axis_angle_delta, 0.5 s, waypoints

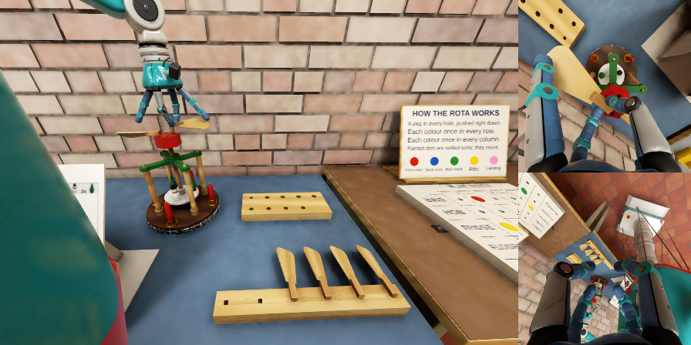R 299 -299 1256, 11 40 -91, -87 48 11, 40, tips 0 -26 123, 27 0 123, 0 27 123, -27 0 123. L 299 552 1074, 3 -3 -100, -70 -71 0, 8, tips 0 11 123, 87 0 116, 0 -10 124, -90 0 114. Base. Head 46 28. Camera 139 66 1166, 61 64 -47, 72 -70 0

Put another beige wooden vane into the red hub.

right position: 0.0 0.0 0.0; gripper: 4.0; thumb: 0.0 0.0 0.0; index: 0.1 0.0 0.0; middle: 0.0 0.0 0.0; ring: 0.0 0.0 0.0
left position: 0.2 0.1 -1.0; rotation: 0.77 -0.57 0.29 1.3; gripper: 0.0; thumb: 0.0 -0.5 -0.2; index: 0.0 0.0 0.0; middle: 0.0 0.8 -0.4; ring: 0.0 0.0 0.0
base: 0.0 0.0 0.0
